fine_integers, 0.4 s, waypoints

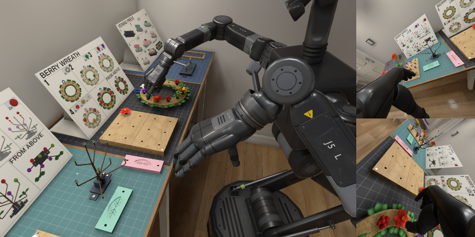R 551 -253 78, 25 -17 -95, 57 82 0, 39, tips 15 10 124, 15 83 126, 6 44 74, -10 40 66, -21 39 59. L 401 337 271, 0 0 -100, -100 0 0, 96, tips 15 12 123, 21 -106 124, 4 -106 125, -13 -107 122, -28 -104 102. Base. Camera 480 663 633, -4 -80 -61, -100 4 2
55135,-25297,7830,8531,27180,-1328,3851,1537,992,12447,1523,8299,12562,611,4387,7411,-995,4006,6599,-2109,3888,5949,40143,33704,27122,22209,-22209,-28,9600,1507,1199,12309,2108,-10567,12423,401,-10620,12530,-1252,-10689,12155,-2813,-10438,10221,0,0,0

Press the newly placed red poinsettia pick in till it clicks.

55885,-24608,7922,11273,28748,-269,3808,1495,1009,12445,1520,8294,12564,609,4388,7422,-1005,4069,6555,-2076,3887,5945,40151,33719,27113,22213,-22210,-31,9600,1507,1198,12309,2108,-10566,12423,401,-10620,12530,-1252,-10689,12155,-2813,-10438,10221,-7,0,1
